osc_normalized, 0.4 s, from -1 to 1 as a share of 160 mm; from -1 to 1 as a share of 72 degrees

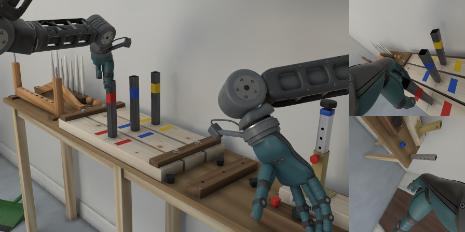R -235 -246 197, -76 -11 -64, 45 -79 -41, 96, tips 15 -12 123, 21 106 124, 4 106 125, -13 107 122. L 368 334 217, -1 -2 -100, -91 -41 2, 43, tips 15 -17 124, 24 -75 126, 6 -76 125, -10 -40 66. Base. Camera -816 -216 565, 91 25 -33, 27 -96 1

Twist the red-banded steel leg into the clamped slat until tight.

[0.000, 0.000, 0.000, 0.000, 0.000, 0.000, -1.00, 0.000, 0.000, 0.000, 0.000, 0.000, 0.000, 0.000, 0.000, 0.000, 0.000, 0.000, 0.000, -0.022, -0.033, 0.009, 0.004, -0.001, 0.524, 0.71, 0.004, -0.089, 0.004, 0.002, 0.086, 0.007, 0.000, 0.094, 0.003, 0.000, -0.006, -0.001, 0.000, 0.000, 0.000]
